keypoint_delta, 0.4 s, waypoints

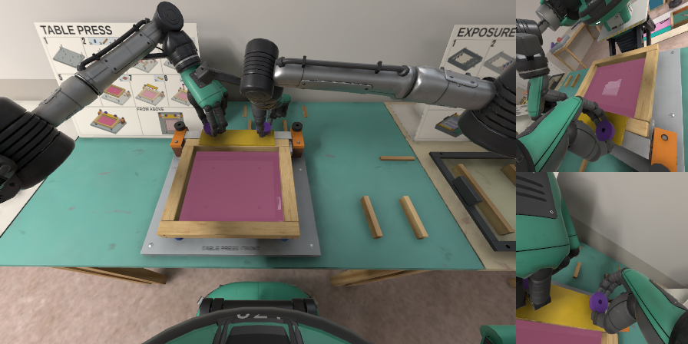R 15 338 383, -1 100 -1, 28 1 96, 31, tips 15 24 124, 24 70 125, 6 70 125, -10 43 56, -22 42 51. L -125 339 386, -1 100 1, -71 -1 70, 31, tips 15 -24 124, 23 -70 125, 6 -69 125, -10 -43 56, -22 -42 51. Base. Head 0 46. Camera 442, 0 82 58, 100 0 0

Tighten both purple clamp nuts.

R500499500505501495495501506t500499500i500501500m500501500r500500500l500500500 L500500501493501497507501500t500501500i500499500m500499500r500501500l500500500 B500500500
